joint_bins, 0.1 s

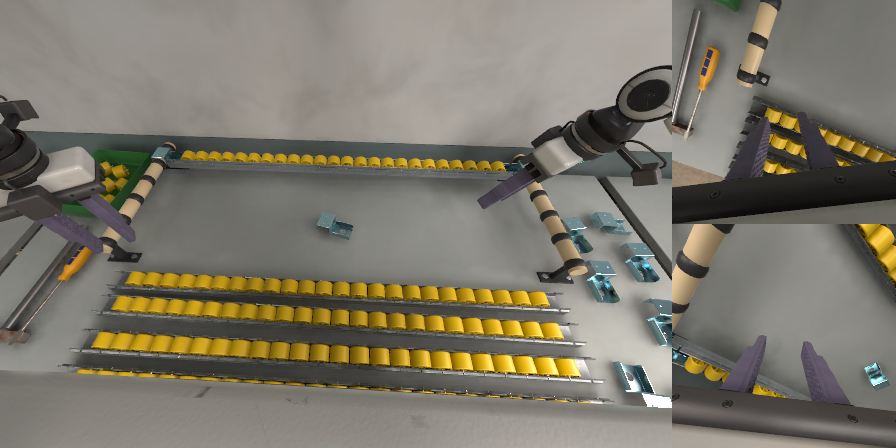R joints 69 61 -68 91 89 -78 -4, 525 -311 111, 17 26 -95, -54 83 13, 51. L joints 75 84 -73 118 87 -92 -117, 370 407 137, 3 3 -100, 50 -86 -1, 40. Torso joints 387. Base. Head 3 54. Camera 143 4 526, 58 3 -81, 5 -100 0

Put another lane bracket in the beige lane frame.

131 132 127 119 129 125 127 101 128 128 128 129 129 127 128 80 127 128 128 128 128 128
